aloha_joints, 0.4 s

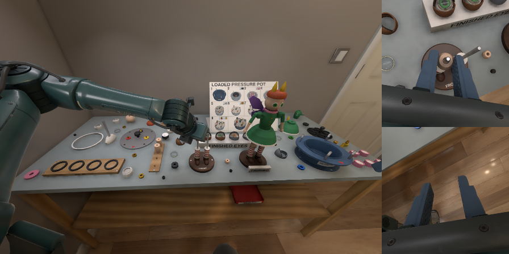R joints 120 82 -101 108 -88 90 25, 435 -421 940, 31 1 -95, 1 -100 -1, 35. L joints 114 36 -111 117 -115 60 76, 509 84 896, 61 -17 -77, -26 -97 0, 21. Torso joints 251. Base. Camera 116 20 1200, 82 19 -54, 22 -97 0
[1.992, 0.632, -1.944, 2.050, -2.006, 1.052, 1.331, 0.19, 2.091, 1.437, -1.771, 1.882, -1.534, 1.562, 0.437, 0.32, 0.251, 0.000, 0.000, 0.000]

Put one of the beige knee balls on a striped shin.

[1.893, 0.626, -1.980, 2.056, -2.150, 1.027, 1.401, 0.00, 2.091, 1.437, -1.771, 1.882, -1.534, 1.562, 0.438, 0.32, 0.251, 0.000, 0.000, 0.000]
